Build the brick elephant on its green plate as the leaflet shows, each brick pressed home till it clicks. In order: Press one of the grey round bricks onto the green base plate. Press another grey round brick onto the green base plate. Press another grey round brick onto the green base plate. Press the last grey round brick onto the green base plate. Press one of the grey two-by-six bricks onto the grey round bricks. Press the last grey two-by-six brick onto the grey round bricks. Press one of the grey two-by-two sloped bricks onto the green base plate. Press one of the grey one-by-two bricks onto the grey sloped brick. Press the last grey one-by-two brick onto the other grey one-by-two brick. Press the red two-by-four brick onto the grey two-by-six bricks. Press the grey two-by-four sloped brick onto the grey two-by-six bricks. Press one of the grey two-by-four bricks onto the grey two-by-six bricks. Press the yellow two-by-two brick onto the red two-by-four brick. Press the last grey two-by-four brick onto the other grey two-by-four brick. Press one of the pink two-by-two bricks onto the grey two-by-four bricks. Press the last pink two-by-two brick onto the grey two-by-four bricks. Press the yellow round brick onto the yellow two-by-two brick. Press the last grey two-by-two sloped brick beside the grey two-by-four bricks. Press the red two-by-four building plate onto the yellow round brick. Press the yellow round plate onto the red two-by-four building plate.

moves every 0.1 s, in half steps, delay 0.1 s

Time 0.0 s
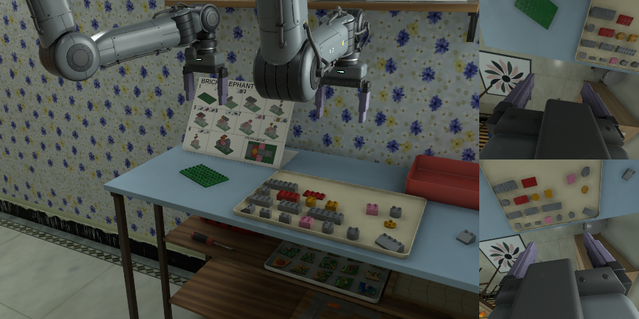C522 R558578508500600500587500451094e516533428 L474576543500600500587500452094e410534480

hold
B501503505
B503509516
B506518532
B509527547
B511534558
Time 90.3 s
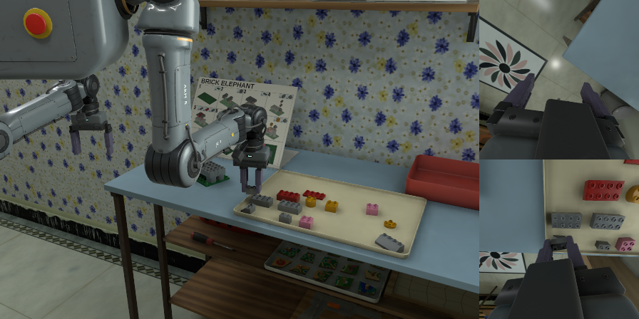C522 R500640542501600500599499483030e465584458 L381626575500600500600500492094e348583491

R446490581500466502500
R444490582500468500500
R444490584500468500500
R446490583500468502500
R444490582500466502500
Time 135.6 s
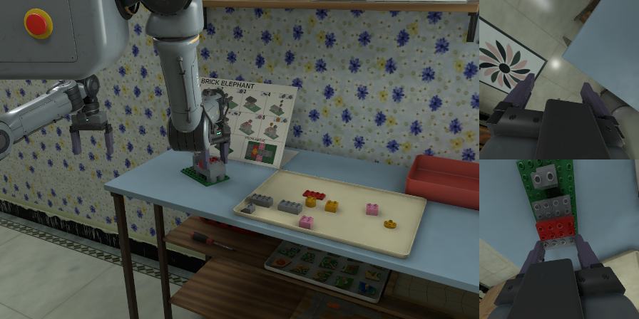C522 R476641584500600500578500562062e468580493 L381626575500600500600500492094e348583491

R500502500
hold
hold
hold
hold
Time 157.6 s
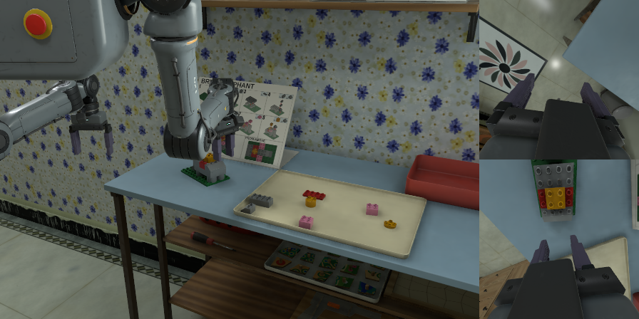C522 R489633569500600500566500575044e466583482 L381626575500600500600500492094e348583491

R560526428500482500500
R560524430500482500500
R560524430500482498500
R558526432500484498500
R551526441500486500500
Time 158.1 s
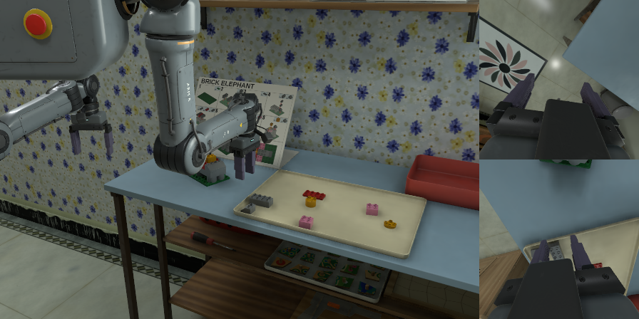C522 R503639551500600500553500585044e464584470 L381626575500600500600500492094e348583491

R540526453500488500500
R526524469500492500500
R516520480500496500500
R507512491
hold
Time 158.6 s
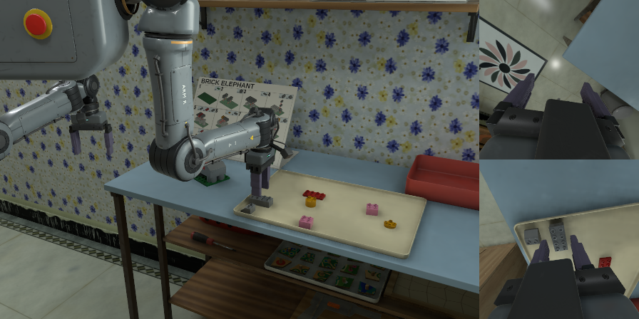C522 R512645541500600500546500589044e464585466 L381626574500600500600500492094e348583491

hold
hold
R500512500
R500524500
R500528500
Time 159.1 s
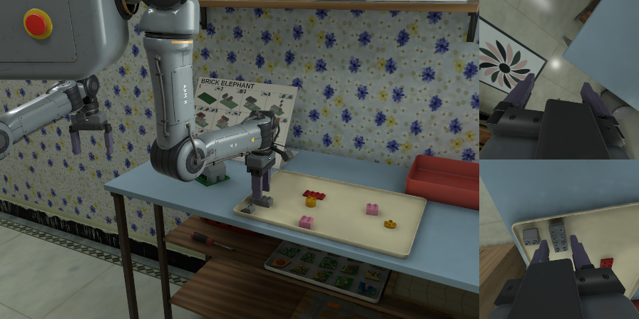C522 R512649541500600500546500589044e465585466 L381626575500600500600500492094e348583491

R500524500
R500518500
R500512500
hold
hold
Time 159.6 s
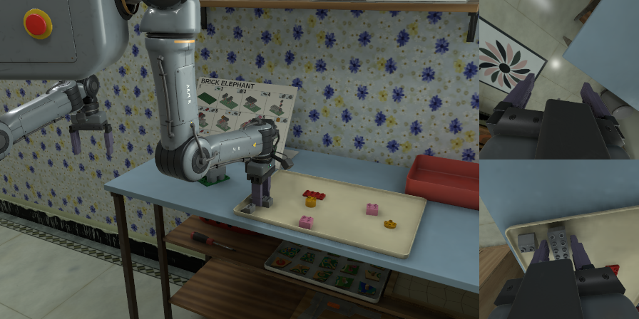C522 R512652541500600500546500589044e467585465 L381626575500600500600500492094e348583491

R500500500500500500460
R500500500500500500460
R500500500500500500460
hold
R500500500500500500460
R500500500500500500469
hold
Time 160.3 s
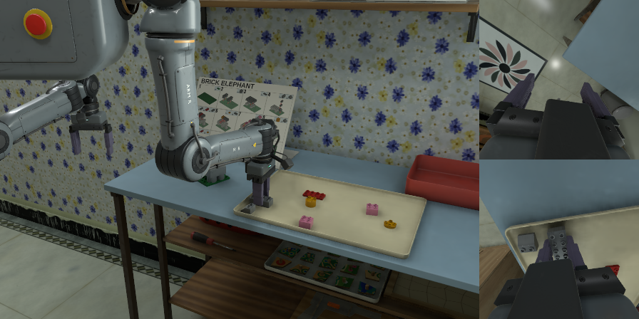C522 R512652541500600500546500589030e467585465 L381626575500600500600500492094e348583491

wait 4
R497480504
R490458513500502500500
R472448534500506500500
R456446554498510500500
R446452567498514500500
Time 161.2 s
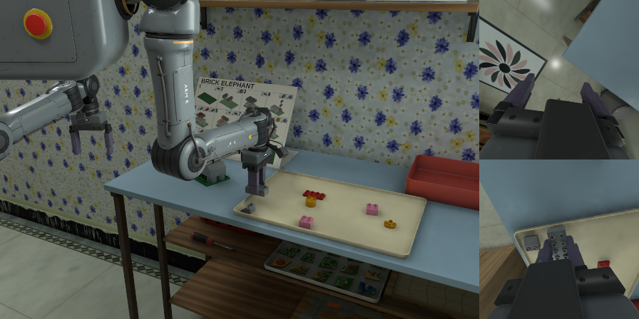C522 R505640550500600500551500586030e464585469 L381626574500600500600500492094e348583491

R439458574500516500500
R437462574500516500500
R435462577500516500500
R435462579500516500500
R435462579500516500500
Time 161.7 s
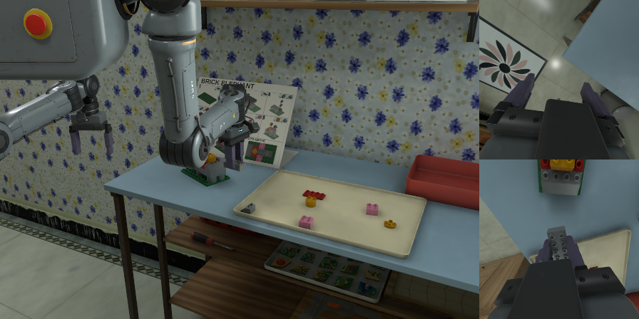C522 R487630571500600499564500577030e467583482 L381626575500600500600500492094e348583491

R435464577500516502500
R437464576502516502500
R435464577502514500500
R437468574500514500500
R444482567500514500500
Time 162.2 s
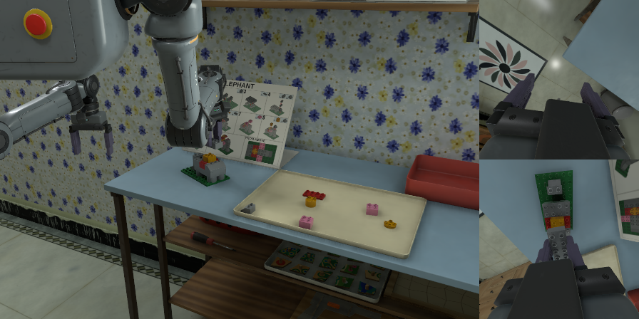C522 R471621590500600500574500567030e466577501 L381626575500600500600500492094e348583491

R453498556500512500500
R468522536500508500500
R482540520
R493544507502502502500
R498538500
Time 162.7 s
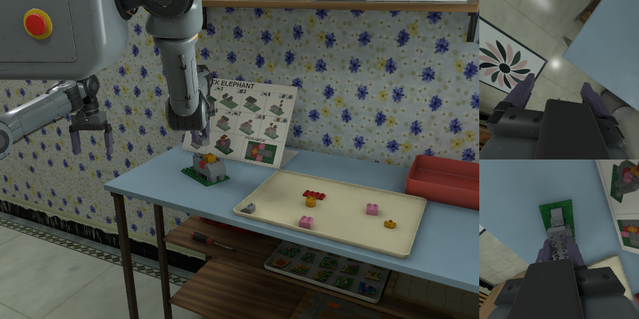C522 R463627600500600500578500562030e465573509 L381626575500600500600500492094e348583491

R500522498
R502506500
hold
hold
R500512500
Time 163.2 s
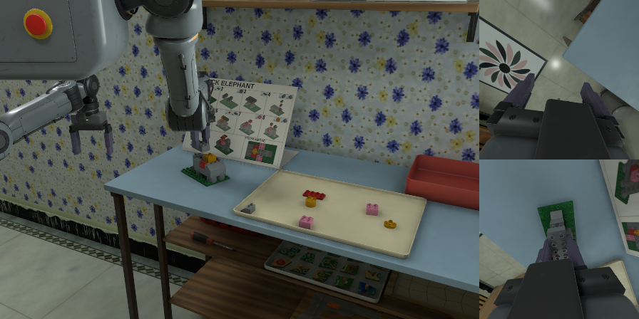C522 R463630600500600500578500562030e465573509 L381626575500600500600500492094e348583491

R500524500
R502526498
R502520498
R502512498
R500506500
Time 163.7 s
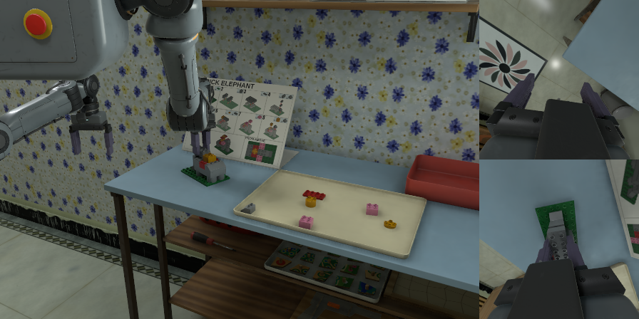C522 R464636599500600500578500562030e465573509 L381626575500600500600500492094e348583491

hold
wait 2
R500502500
R500504500
R500504500
R500506500
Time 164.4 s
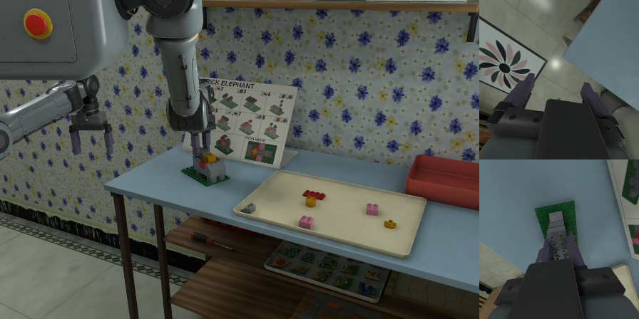C522 R464636599500600500578500562030e465573509 L381626575500600500600500492094e348583491

R500510498
R499516494
R499522492
R499528490
R499524488
hold
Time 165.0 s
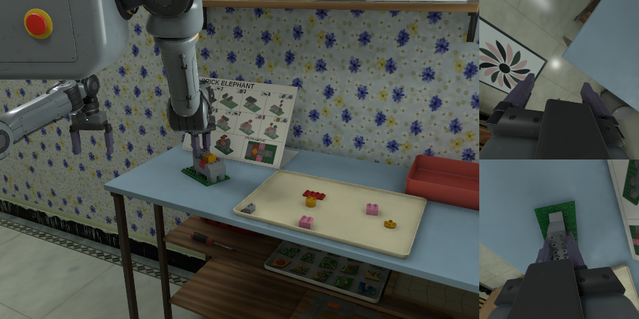C522 R464637599500600501578500562030e465573509 L381625575500600500600500492094e348583491

hold
R499512494
R500504498498500500510
R500502500
hold
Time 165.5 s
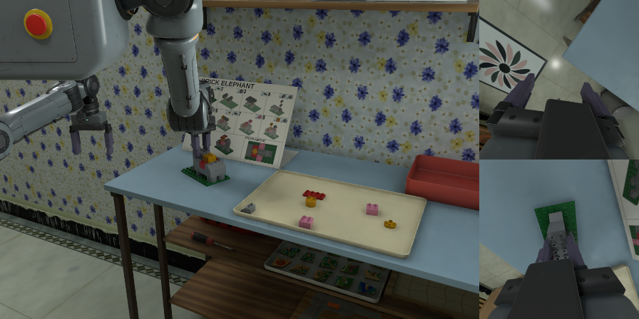C522 R464637599500600500578500562035e465573509 L381626575500600500600500492094e348583491

hold
R500498500
hold
hold
hold
R500480500
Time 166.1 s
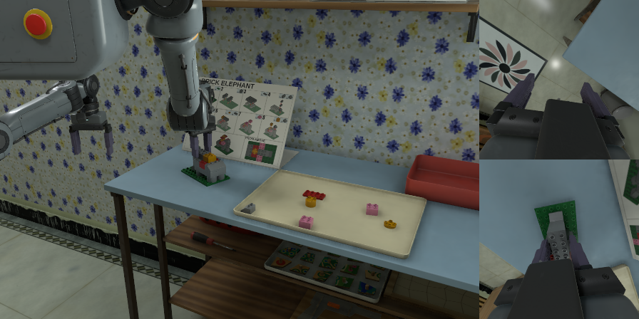C522 R464637599500600500578500562040e465573509 L381626575500600500600500492094e348583491

R506460497500500500504
R521454487500504500500
R541462477500510500500
R564478464500514500500
R581494452498518500500
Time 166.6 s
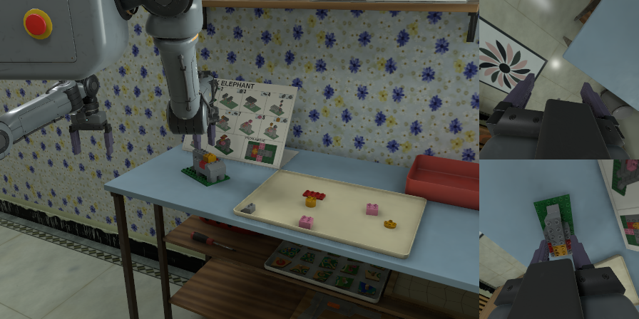C522 R470628596500600500581500558044e467576504 L381626575500600500600500492094e348583491

R590506446498520498500
R592510448500520498500
R592512448500520500500
R592512446500520500500
R590512446500520500500
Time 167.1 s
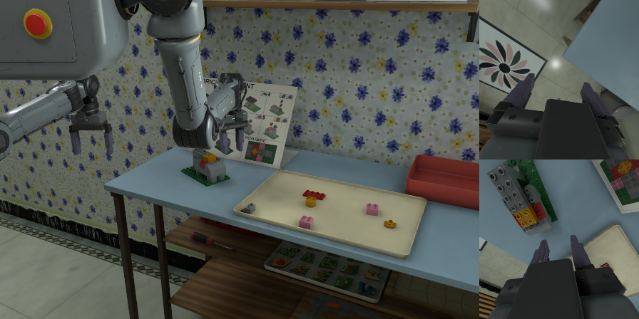C522 R495630581500600500591500542044e472580493 L381626575500600500600500492094e348583491

R590514446500520500500
R590512448500520498500
R590512448500520498500
R592512448500520500500
R590512446500520500500
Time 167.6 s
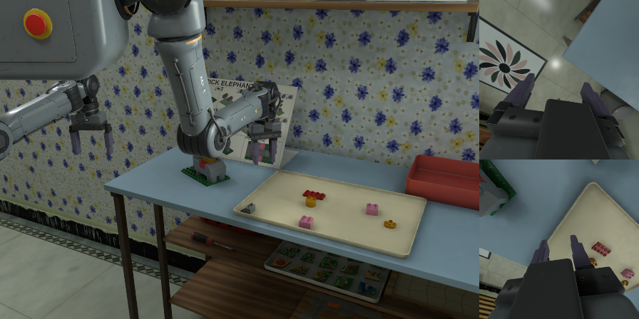C522 R520633566500600500597500523044e477581487 L381626575500600500600500492094e348583491

R590512446498520500500
R592512448498520500500
R593512450500520498500
R592512448500520498500
R590512444500520500500
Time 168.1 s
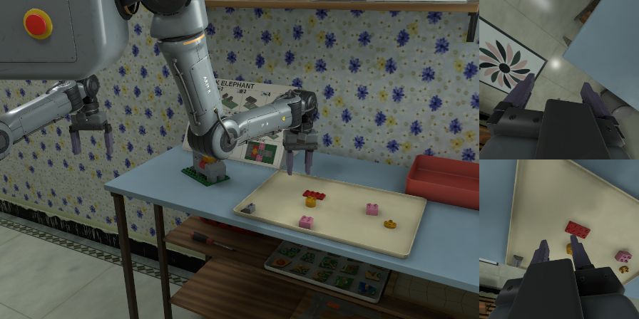C522 R546636552500600500600500504044e485580486 L381626575500600500600500492094e348583491

R590510446500520500500
R590512448500518498500
R590512448500518498500
R590512446500520500500
R588512449500520500500
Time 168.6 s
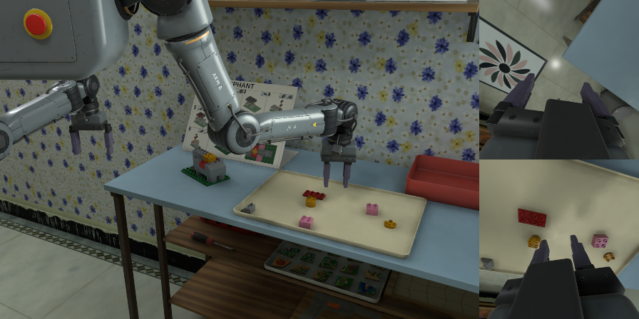C522 R571640537499600500599501486044e498575486 L381626575500600500600500492094e348583491

R579514454500518498500
R568516461500514498500e547472508
R547518472500510500500
R528516484500506498500
R513512492500504498500
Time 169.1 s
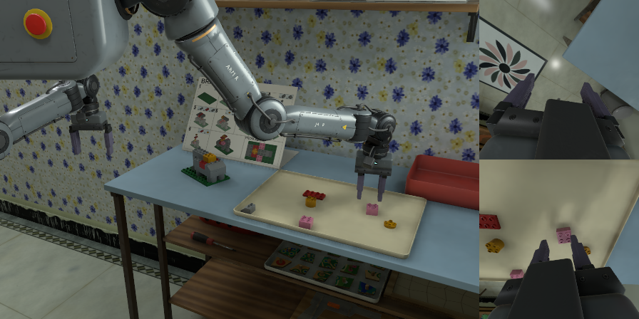C522 R589644526499600500596501472044e510568488 L381626575500600500600500492094e348583491

hold
hold
hold
R500512500
R500524502498498500500
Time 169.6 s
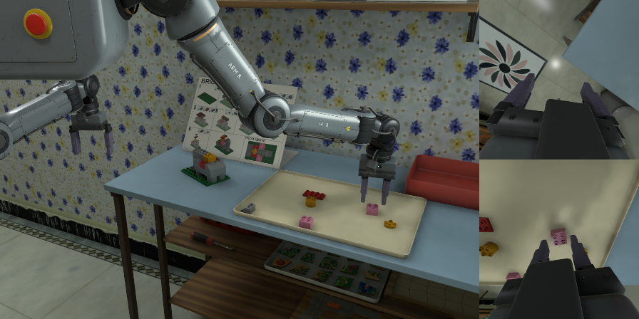C522 R590646525500600500596500471044e511568488 L381626575500600500600500492094e348583491

R500526502
R500524502
R500520500
R500512500
hold
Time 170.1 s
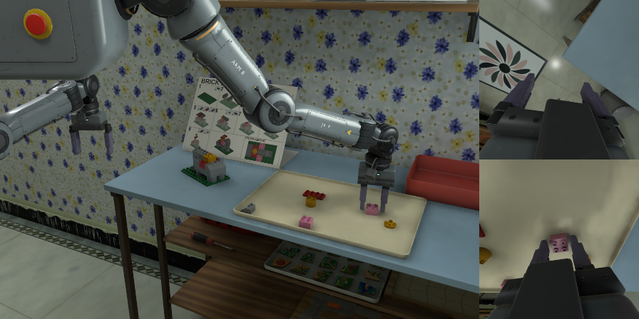C522 R590652526500600499596500472044e513565489 L381626575500600500600500492094e348583491

hold
R500500500500500500460
R500500500500500500460
R500500500502500500460
hold
R498500498500500500500
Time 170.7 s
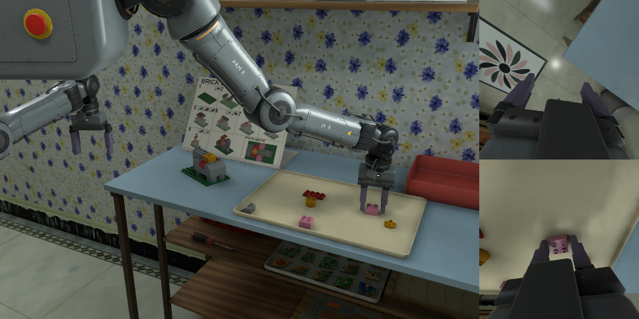C522 R590652526500600500596500472031e513566489 L381626575500600500600500492094e348583491

R500500500498500500468
hold
hold
hold
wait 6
R494480503
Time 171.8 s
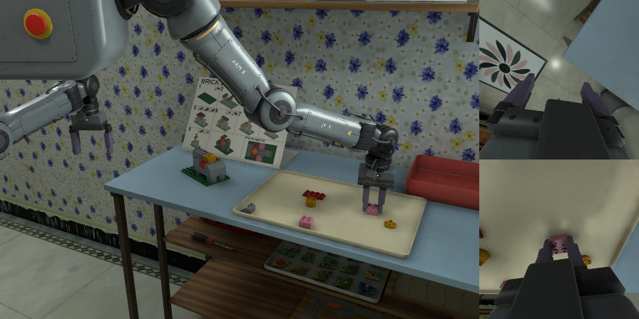C522 R590652526500600500596500472030e513565489 L381626575500600500600500492094e348583491

R485460510500502500500
R463456523500506500500
R440460538500510500500
R422470550500512500500
R414482555500512502500
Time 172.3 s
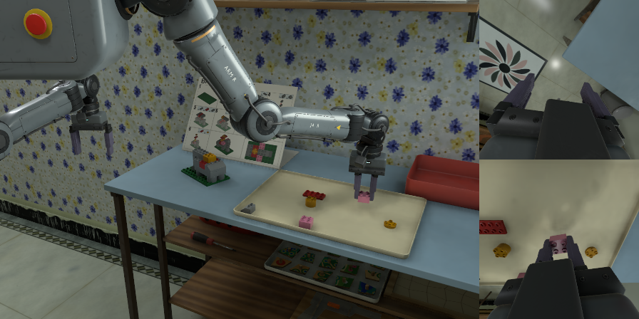C522 R580642532501600500594499466030e500574488 L381626575500600500600500492094e348583491

R410488558500512502500
R410488558500514500500
R410488558500514500500
R412488557500514500500
R410488558500512502500
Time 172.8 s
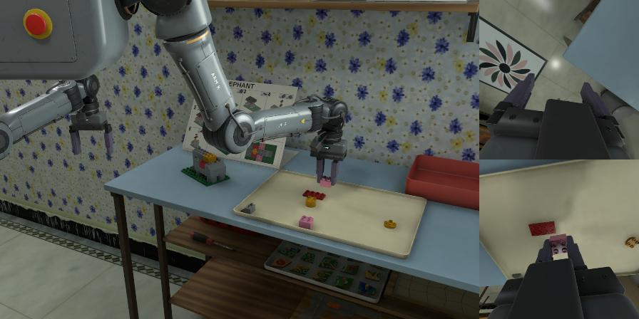C522 R556638548501600500589500455030e487579488 L381626575500600500600500492094e348583491

R410488558500512502500
R412488557500514500500
R412488557500514500500
R412488557500512502500
R410488558500512502500
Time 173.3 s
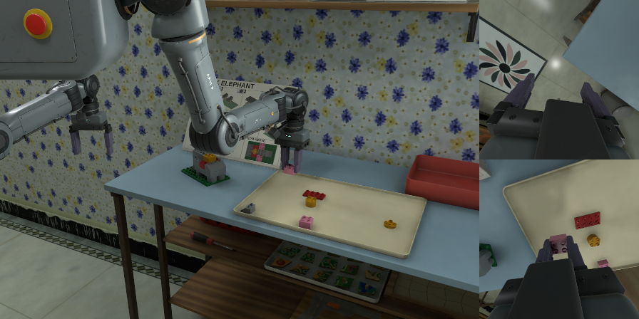C522 R528635566500600500582500443030e481579490 L381626574500600500600500492094e348583491

R410488558500514500500
R412488555500514500500
R412488555500512500500
R412488557500512500500
R410488558500514502500
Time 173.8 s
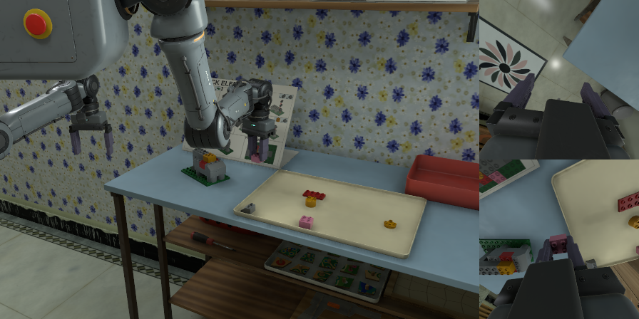C522 R506632580501600500575499434030e476578497 L381626574500600500600500492094e348583491

R410488558500514502500
R412488557500512500500
R414490555500512500500
R422494550502512500500
R433498543502510500500
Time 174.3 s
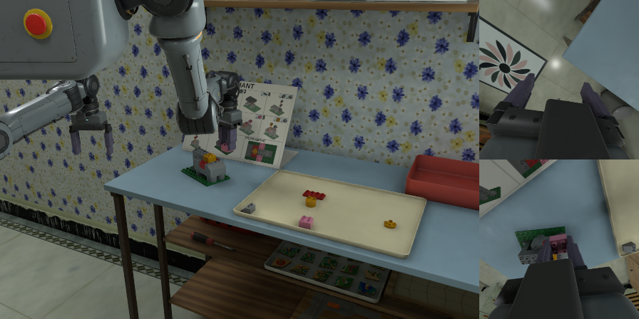C522 R480629597500600500565500424030e469572510 L381626575500600500600500492094e348583491

R453504530500506500500
R470510520500504500500
R487508508
R496504500
hold
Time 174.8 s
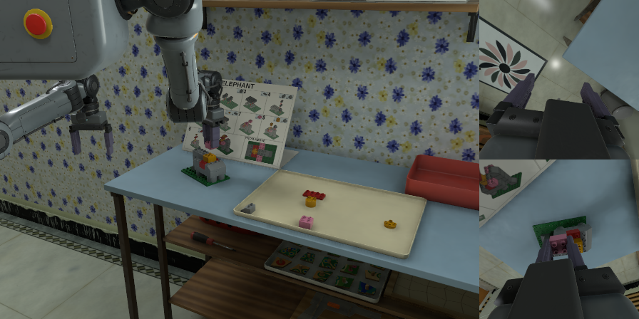C522 R472630602500600500562500422030e464569515 L381626575500600500600500492094e348583491

hold
hold
hold
R502512502
R502524502
R500526500
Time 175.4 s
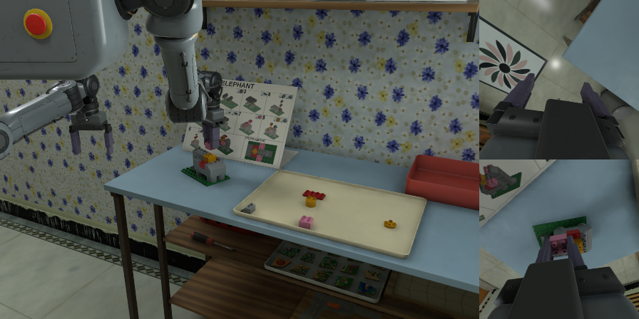C522 R473633602500600500562500422030e463569515 L381626575500600500600500492094e348583491

R498518496
R500512496
R500506498
hold
hold
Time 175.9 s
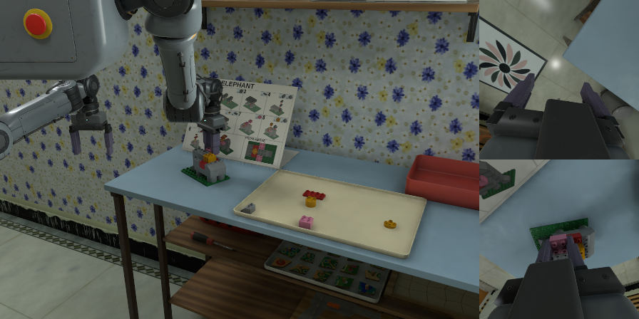C522 R473636601500600500562500422030e463569515 L381626575500600500600500492094e348583491

hold
R500502500
R500506500
R500506502
R500506500
R500508498
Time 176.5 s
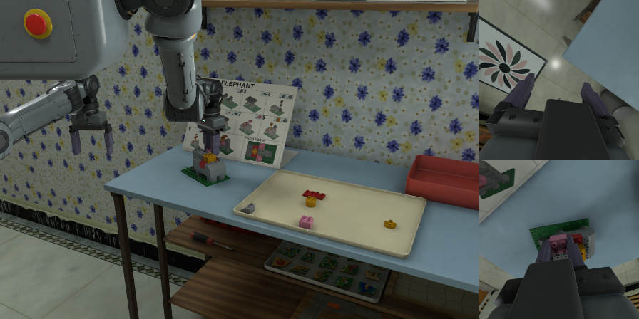C522 R473637601500600500562500422030e462569515 L381626575500600500600500492094e348583491

R500510496
R500510496
R499510494
hold
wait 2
R500506496
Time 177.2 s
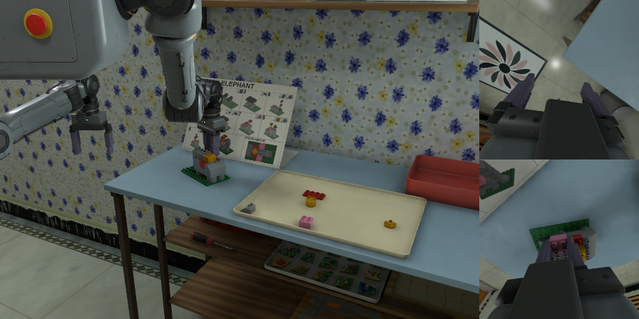C522 R473637601500600500562500422030e462569515 L381626575500600500600500492094e348583491

R500502498498500500510
R500502500
hold
hold
R500498500
hold
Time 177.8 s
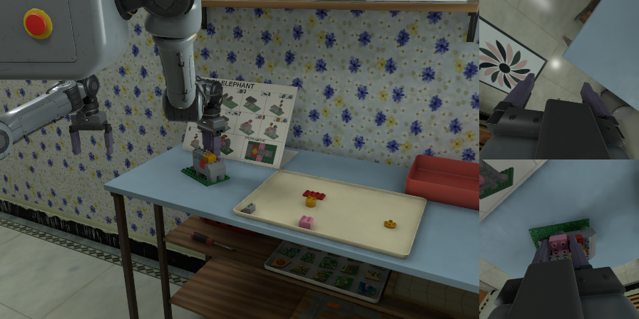C522 R472637601500600500562500422040e462569515 L381626575500600500600500492094e348583491

hold
hold
R500480500
R502460498500500500504
R511454489
